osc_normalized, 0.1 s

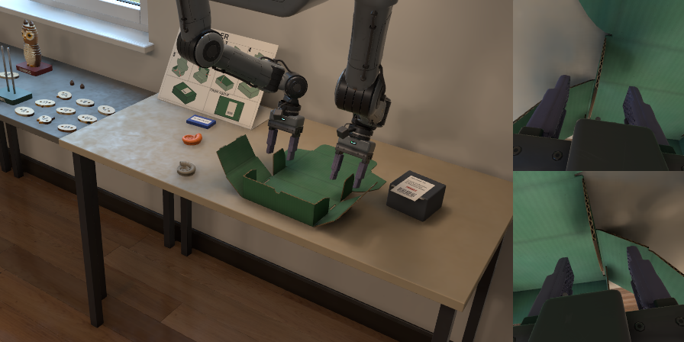R 310 -115 73, -39 1 -92, 0 -100 -1, 62. L 340 118 68, -24 -1 -97, -2 -100 2, 62. Base. Camera -1133 -727 973, 73 46 -50, 55 -83 5

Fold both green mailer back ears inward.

[0.000, 0.000, 0.000, 0.000, 0.000, 0.000, -0.32, 0.000, 0.000, 0.000, 0.000, 0.000, 0.000, 0.54, 0.000, 0.000, 0.000]
